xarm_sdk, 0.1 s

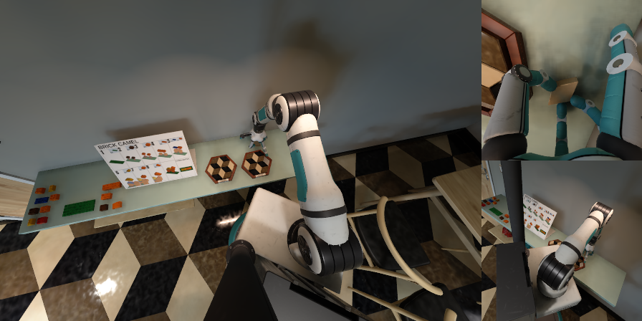R 540 335 16, -1 -1 -100, 96 -26 0, 32, tips 0 -26 133, 102 -33 138, 13 19 133, -14 19 134, -108 -35 134. Base. Camera -2 213 937, 38 16 -91, 40 -92 0
arm.set_servo_cartesian([540.2, 334.9, 16.0, -179.7, 0.4, 74.6])
arm.set_gripper_position(173)
arm.move_thumb(0.0, -26.2, 133.0)
arm.move_index(102.1, -32.8, 137.9)
arm.move_middle(13.4, 18.6, 132.7)
arm.move_ring(-13.7, 18.7, 133.6)
arm.move_little(-107.8, -35.0, 133.7)
base.move(0.0, 0.0, 0.0)

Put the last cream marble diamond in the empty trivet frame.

arm.set_servo_cartesian([538.1, 332.5, 31.6, -179.8, -0.2, 73.9])
arm.set_gripper_position(93)
arm.move_thumb(0.0, -17.2, 127.0)
arm.move_index(98.5, -32.3, 139.8)
arm.move_middle(8.4, 11.6, 127.7)
arm.move_ring(-8.1, 11.3, 128.0)
arm.move_little(-105.1, -34.5, 136.6)
